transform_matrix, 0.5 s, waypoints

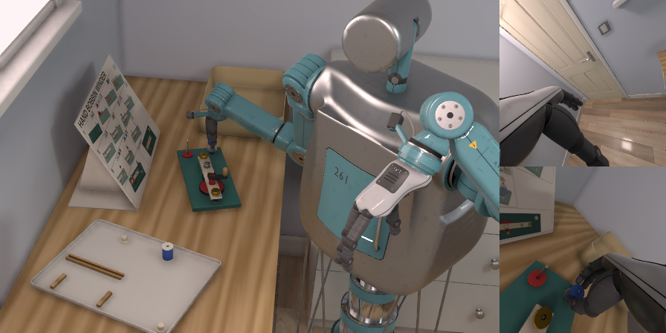R -13 -673 66, -1 0 -100, -57 -82 0, 29, tips 15 25 124, 24 68 126, 7 69 126. L 426 267 503, 0 0 -100, -100 0 0, 96, tips 15 12 123, 21 -106 124, 4 -106 125. Base. Camera 1133 766 1188, -56 -62 -55, -76 65 5
right matrix: 0.819 -0.574 -0.008 -0.013 -0.574 -0.819 0.002 -0.673 -0.008 0.003 -1.000 0.066; gripper: 0.029; thumb: 0.015 0.025 0.124; index: 0.024 0.068 0.126; middle: 0.007 0.069 0.126
left matrix: 0.000 -1.000 -0.001 0.426 -1.000 0.000 -0.001 0.267 0.001 0.001 -1.000 0.503; gripper: 0.096; thumb: 0.015 0.012 0.123; index: 0.021 -0.106 0.124; middle: 0.004 -0.106 0.125
base: 0.000 0.000 0.000

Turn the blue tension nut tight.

right matrix: 0.884 0.467 0.000 -0.013 0.467 -0.884 0.002 -0.671 0.001 -0.001 -1.000 0.065; gripper: 0.035; thumb: 0.015 0.022 0.124; index: 0.024 0.072 0.126; middle: 0.007 0.072 0.126
left matrix: 0.000 -1.000 -0.001 0.426 -1.000 0.000 -0.001 0.267 0.001 0.001 -1.000 0.504
